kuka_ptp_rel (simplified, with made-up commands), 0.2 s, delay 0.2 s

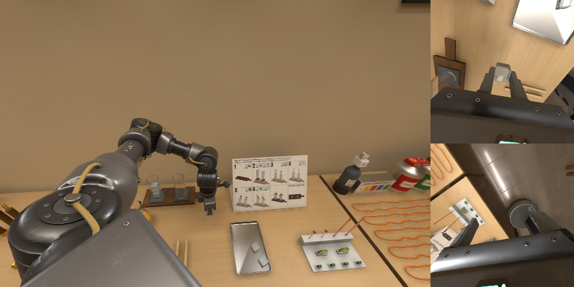R joints 114 49 -123 104 -73 12 21, 504 -394 383, 0 0 -100, -86 -50 0, 110. L joints 70 54 -101 109 -67 -20 -77, 413 358 168, 1 -1 -100, -64 -77 0, 31. Torso joints 926. Base. Head 41 37. Camera 115 58 856, 60 53 -60, 66 -75 0

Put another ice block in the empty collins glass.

R: PTP_REL {A1 0.02, A2 -0.02, A3 0.03, A4 0.13, A5 -0.02, A6 -0.03, A7 0.14}
L: PTP_REL {A1 2.16, A2 5.35, A3 0.33, A4 -2.41, A5 -0.06, A6 3.54, A7 -9.07}
L: GRIP(25.0)
